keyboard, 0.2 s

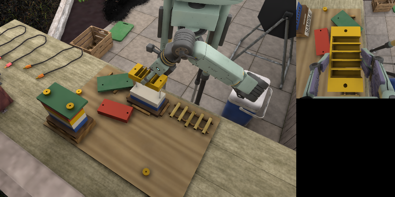R 6 623 595, -43 86 26, 53 1 85, 74. Base. Camera 824, 0 80 61, 100 0 0

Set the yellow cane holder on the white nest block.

> f5 x9
